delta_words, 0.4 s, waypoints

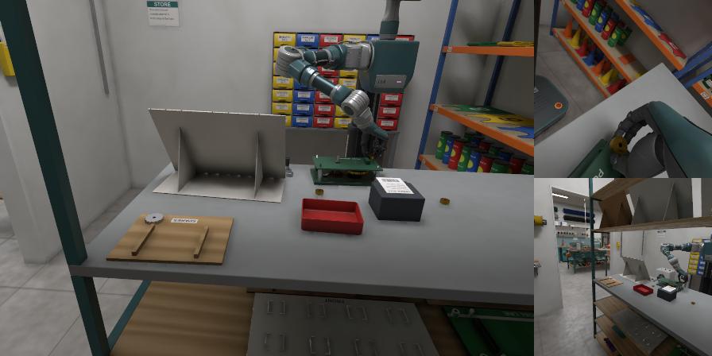R 398 375 1121, -1 100 -1, 97 1 26, 19, tips 15 29 124, 24 64 125, 6 62 124, -9 40 59, -21 40 53. Base. Camera 455, 1 39 92, 100 -2 0

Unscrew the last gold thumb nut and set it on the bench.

R right 1 down 1 away 1 ccw 53 close 13t500506499i500496499m500501500r499503497l500501498 B500500499
